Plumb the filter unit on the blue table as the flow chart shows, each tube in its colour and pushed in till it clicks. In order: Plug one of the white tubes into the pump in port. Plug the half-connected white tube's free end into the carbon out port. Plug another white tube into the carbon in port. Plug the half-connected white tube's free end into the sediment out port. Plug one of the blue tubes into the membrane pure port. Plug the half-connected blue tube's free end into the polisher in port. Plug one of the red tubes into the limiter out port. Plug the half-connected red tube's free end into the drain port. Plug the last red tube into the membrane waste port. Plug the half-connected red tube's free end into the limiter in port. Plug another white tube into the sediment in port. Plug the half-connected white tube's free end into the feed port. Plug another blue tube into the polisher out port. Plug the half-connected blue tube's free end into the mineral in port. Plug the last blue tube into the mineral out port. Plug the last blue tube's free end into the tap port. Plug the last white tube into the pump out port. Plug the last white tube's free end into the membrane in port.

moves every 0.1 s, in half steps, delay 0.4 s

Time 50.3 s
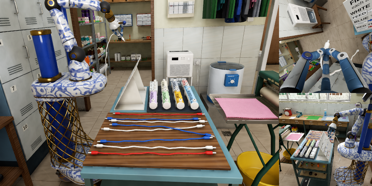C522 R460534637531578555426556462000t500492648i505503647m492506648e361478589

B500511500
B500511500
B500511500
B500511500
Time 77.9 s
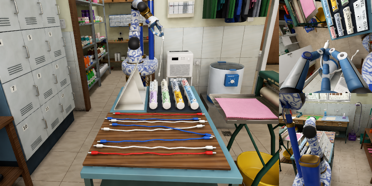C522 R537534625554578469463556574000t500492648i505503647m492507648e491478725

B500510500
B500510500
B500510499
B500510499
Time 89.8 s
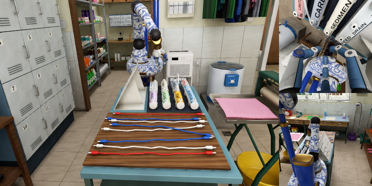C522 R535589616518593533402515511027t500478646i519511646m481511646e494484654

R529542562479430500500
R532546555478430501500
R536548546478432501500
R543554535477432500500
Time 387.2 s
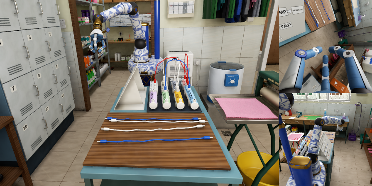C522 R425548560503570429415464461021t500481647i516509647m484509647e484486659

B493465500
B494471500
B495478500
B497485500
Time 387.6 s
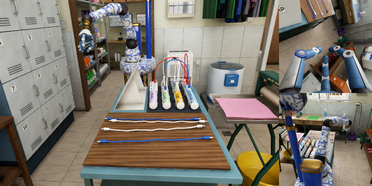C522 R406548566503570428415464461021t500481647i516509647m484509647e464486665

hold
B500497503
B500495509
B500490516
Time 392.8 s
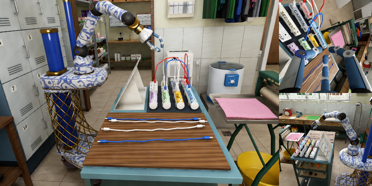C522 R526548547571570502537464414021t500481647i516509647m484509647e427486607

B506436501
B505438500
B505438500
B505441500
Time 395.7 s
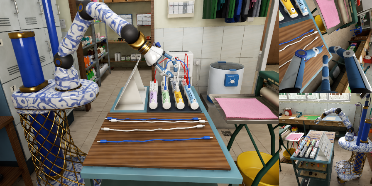C522 R533565463571570503538465415021t500481647i516510647m484509647e433492518

R550620499500500493500e547584470
R541608499500500488500
R532600500500500484500
R524592502501500481500
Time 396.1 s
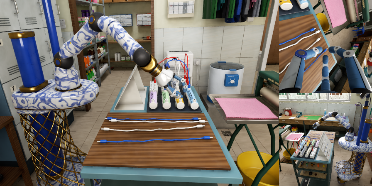C522 R544590463571570503539465415021t500481647i516509647m484509647e446506511

R519584501501500478500
R513564499501500481500
R508542498500500484500
R504520500
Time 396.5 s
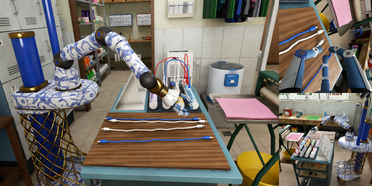C522 R552613463576564504537462415021t500481647i516510647m484509647e454523504

hold
hold
hold
R519510501
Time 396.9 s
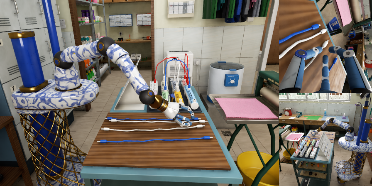C522 R555625463583555505532458415021t500481647i516509647m484509647e455535498

R535520500500496500500
R535526500
R525524499
R514518501
R509516499t500503500i497498500m503498500
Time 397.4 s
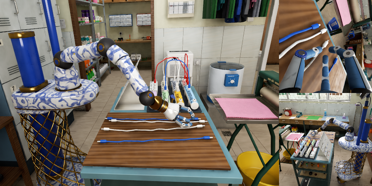C522 R556625463584554504532458415021t500481647i516510647m484509647e456537497

R502510499t500505500i495497500m505497500
Rt500504500
R499506498t500504501i495497500m504497500
R499506498t500504501i495497500m504497500
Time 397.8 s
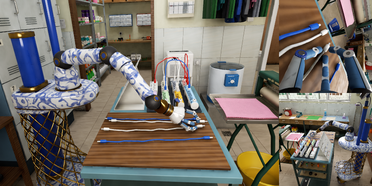C522 R562631463584555506533458415021t500481647i516509647m484509647e458546497

Rt500504501i495497500m504497500
R499506498t500505500i495497499m505496499
R499506498t500506500i499499499m506495499
Rt500502499i498498498m503497498
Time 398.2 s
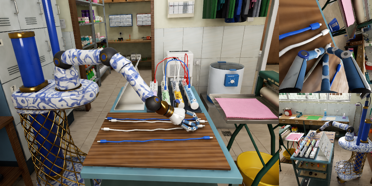C522 R563632463584554506533458415009t500488646i511507647m490507647e458548497

Rt500508496i490494495m510492494
Ri490494495
Rm510492494
hold
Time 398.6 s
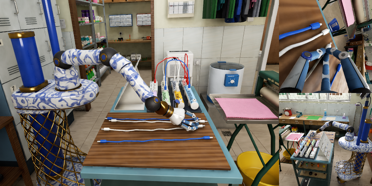C522 R562632463584554506533458415003t500492648i508505648m491507648e458548497

R498500501
R497486499
R490464499505500504500
R477438497513502511500
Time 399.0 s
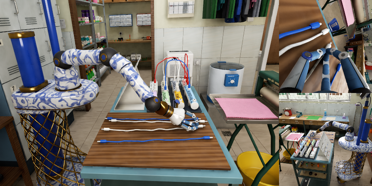C522 R562632463584554506533458415002t500492647i507505647m492507648e458548497

R461418493528504521500e487426510
R440408489546506531500e483428507
R422406485559510542500
R411404482561514545500
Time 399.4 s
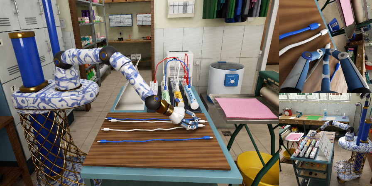C522 R562630463584554506533458415001t500492648i505504646m492507648e457544497

R407402483558516545500
R400398484553520543500
R402396490548520542500
R400392496544522539500
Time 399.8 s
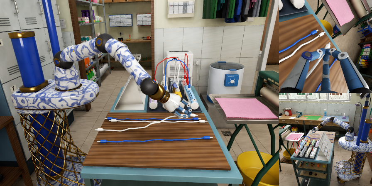C522 R550611461573566520533492406000t500492648i505503646m492507648e454529498

R402394506538522538500
R404396521534520538500e466442522
R407396538528516537500
R410398552523514535500
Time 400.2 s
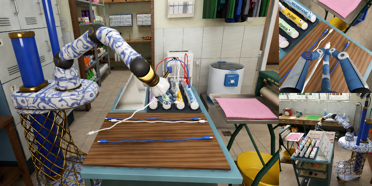C522 R530590459556573538515536408000t500492648i505503646m492507648e446518496

R414400562518514536500
R418404569516512535500
R421404579515512533500
R423408587514510531500
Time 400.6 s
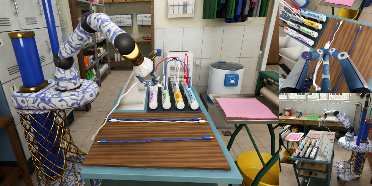C522 R510569463544576548490557419000t500492648i505503646m492507648e438504500

R430418594513510530500
R438430608512512528500
R451444622510512524500
R463460635509510520500
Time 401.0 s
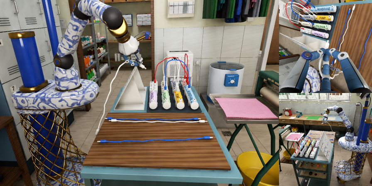C522 R492549477532579552468561428000t500492648i505503646m492507648e427489512

R477478639509510516500
R489492643509510511500
R493500647508510507500
R497504645507510505500
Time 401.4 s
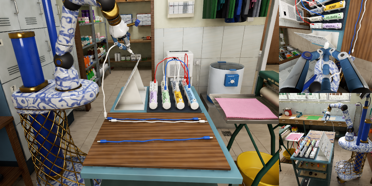C522 R479534500523580556450559436000t500492648i505503646m492507648e411478525

R499504644506510506500
R498506647506510506500
R499506649506510503500
R498506647506510503500
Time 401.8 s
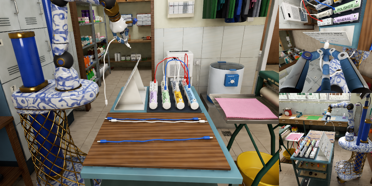C522 R476532529521578559441558444000t500492648i505503646m492507648e392473531

R498506647506512503500
R498506647507512505500
R498504628506510503500
R499502598505506501500
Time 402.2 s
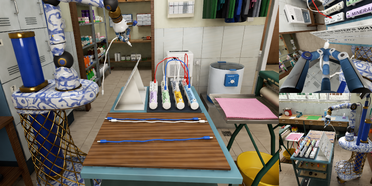C522 R476533559522577560435557450000t500492648i505503646m492507648e383473532

R499500561504504500500
R498500529503502501500
hold
hold
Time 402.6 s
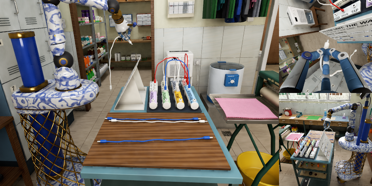C522 R476535585524576561430557457000t500492648i505503646m492507648e383473534

hold
hold
hold
B500502500
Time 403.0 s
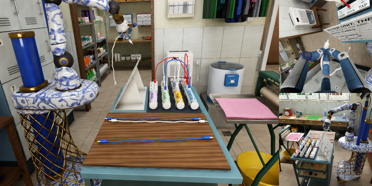C522 R476535596525575561428557459000t500492648i505503646m492507648e384473535

B500504500
B500505500
B499506500
B499508500
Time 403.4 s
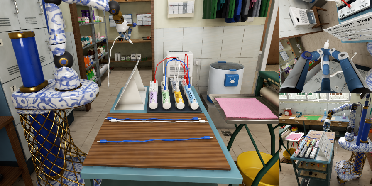C522 R476535596525575561429557460000t500492648i505503646m492507648e384473535

B499509500
B499510500
B499511500
B499511500
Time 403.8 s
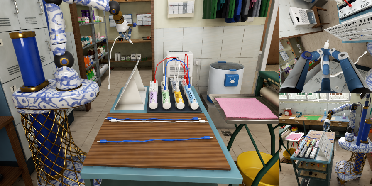C522 R476535598525575561429557460000t500492648i505503646m492507648e384473537

B499510501
B500510501
B500510500
B499509500
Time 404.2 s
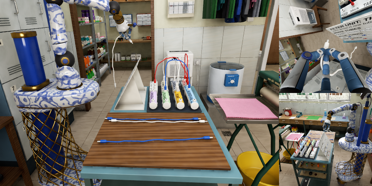C522 R476535602525575561429557460000t500492648i505503646m492507648e384473541

B499507500
B500506500
B500505500
hold
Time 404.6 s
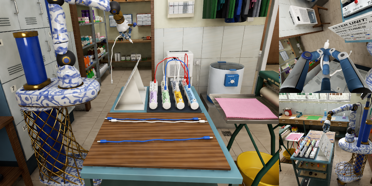C522 R476535607525575561429557459000t500492648i505503646m492507648e384473545

B499501500
B500503500
B500507500
B499512500
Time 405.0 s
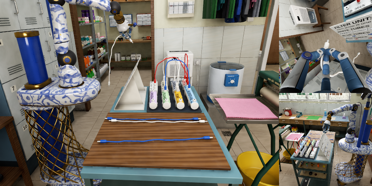C522 R476535609525575561429557459000t500492648i505503646m492507648e384473548

B498518500
B498523501
B498528501
B497533501
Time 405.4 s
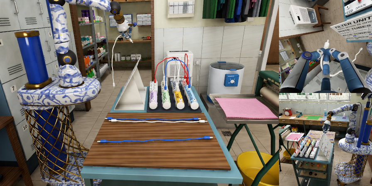C522 R476535611525575561429557459000t500492648i505503646m492507648e384473550

B497537500
B497540500
B497543501
B496547501
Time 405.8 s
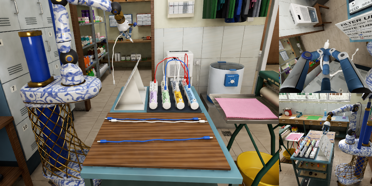C522 R476535620525575562429557459000t500492648i505503646m492507648e384473559

B496549501
B496550501
B496551501
B496550501
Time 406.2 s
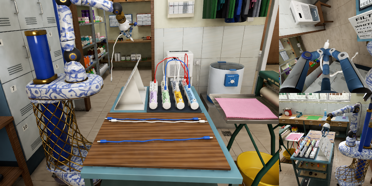C522 R477535637525575562429557459000t500492647i505503646m492507648e384473575

B496551500
B496550501
B496548501
B497545501
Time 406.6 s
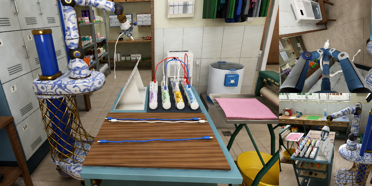C522 R477535658524575562429557459000t500492647i505503646m492507648e385473596

B497542500
B497540500
B497536501
B497531501
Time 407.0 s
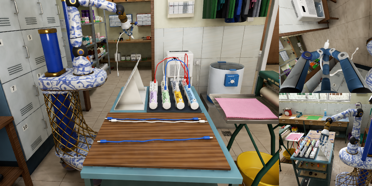C522 R476535680524575562429557459000t500492647i505503646m492507648e385473617

B498526500
B498522500
B499516501
B499510501
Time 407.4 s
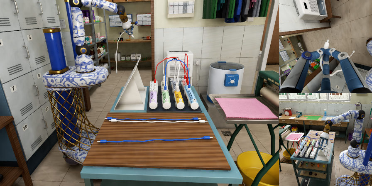C522 R477535696524575562429557459000t500492647i505503646m492507648e385473634

B500505500
B500506491
B501514475
B502525458
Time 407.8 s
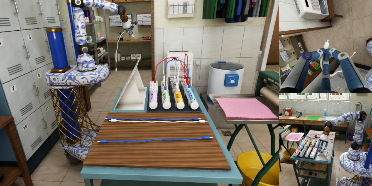C522 R477535706524575562429557458000t500492647i505503646m492507648e385473643

B504532447
B504534443
B504530449
B502522462
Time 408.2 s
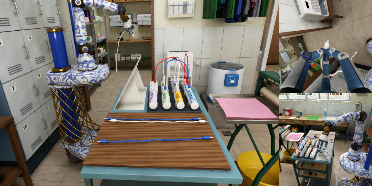C522 R479535705526575561428557461000t500492648i505503646m492507648e385473646

B501511480
hold
B500501499
B500502498
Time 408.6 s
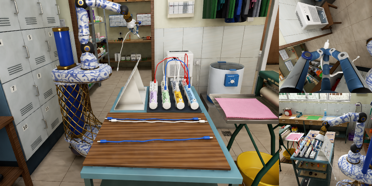C522 R490535702535575556423557472000t500492648i505503646m492507648e388473657

B500502497
B500502496
B500503495
B500504494
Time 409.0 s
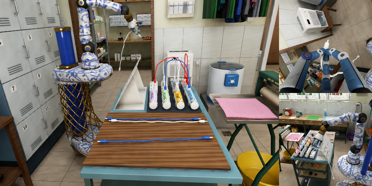C522 R492535700537575555422557475000t500492648i505503646m492507648e389473659

B501505493
B501505491
B500506490
B500506489
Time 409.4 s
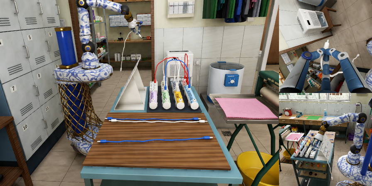C522 R492535699538575555421557476000t500492648i505503646m492507648e389473660

B501507489
B501507488
B500508487
B500508486
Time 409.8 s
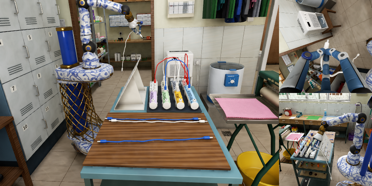C522 R494535699539575554421557478000t500492648i505503646m492507648e390473662

B501509485
B501509485
B501509484
B501509484
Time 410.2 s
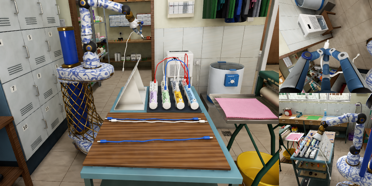C522 R497535697541575552420557480000t500492648i505503646m492507648e391473664

B501510483
B501511483
B501511482
B501511482
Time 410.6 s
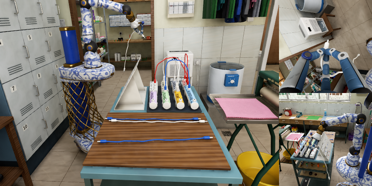C522 R499535695543575550419557484000t500492648i505503646m492507648e392473667

B500511481
B500511481
B501511481
B501511482
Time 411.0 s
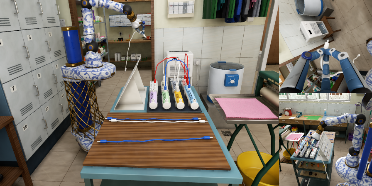C522 R503535693546575548419557488000t500492648i505503646m492507648e394473670

B501511482
B501511482
B501511481
B501511481
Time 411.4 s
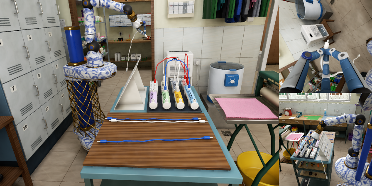C522 R505535691548575546418557492000t500492648i505503646m492507648e396473673

B501511482
B501510483
B501510483
B501510483
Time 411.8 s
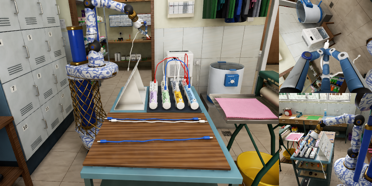C522 R509535687551575543418557497000t500492648i505503646m492507648e398473676

B501510483
B501510483
B500509484
B500509485
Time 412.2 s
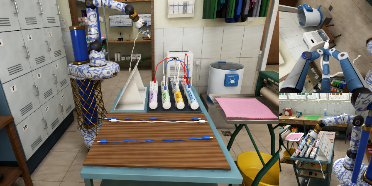C522 R511535684553575540418557502000t500492648i505503646m492507648e401473679

B501509486
B501508487
B500507488
B500507488
